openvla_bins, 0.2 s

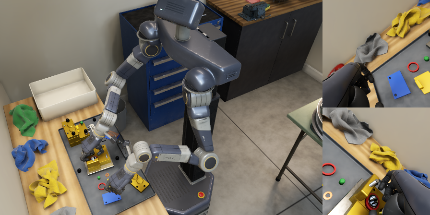R -339 252 1460, -2 72 69, -82 38 -42, 28, tips 16 17 107, 16 77 107, 6 43 73, -10 41 64, -22 40 58. L -183 354 1287, 0 71 71, 88 -34 34, 28, tips 16 -17 106, 16 -77 108, 6 -44 74, -10 -41 66, -21 -39 60. Base. Camera 1272, 0 -71 -71

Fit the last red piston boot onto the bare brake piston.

127 109 116 128 120 123 74 128 128 128 128 128 128 128 128 128 128 128 129 128 127 128 128 128 128 128 128 128 74 128 128 128 128 128 128 128 128 128 128 128 128 128 128 128 128 128 128
